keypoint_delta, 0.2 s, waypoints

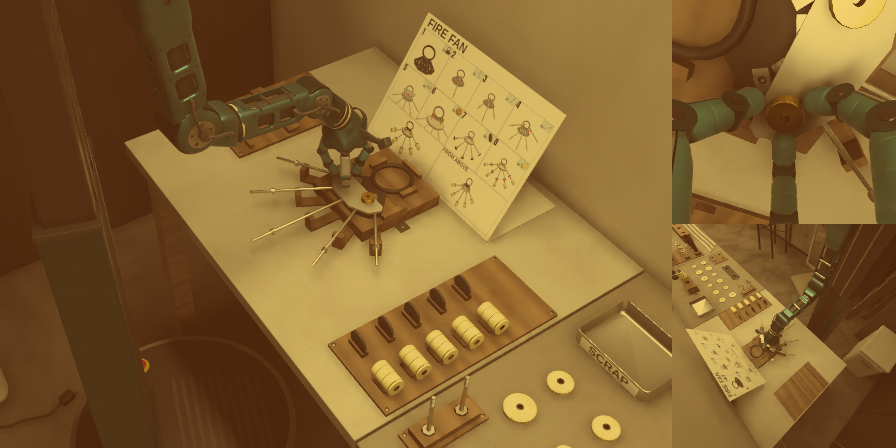R 37 1259 1386, 4 100 2, -86 4 -51, 32, tips 0 -24 152, 21 12 152, -21 12 153. Base. Camera 1324, 1 71 70, 100 -1 0

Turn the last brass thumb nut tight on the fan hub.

R506499503486503486497498502t500504500i496498500m504498500 B500500500
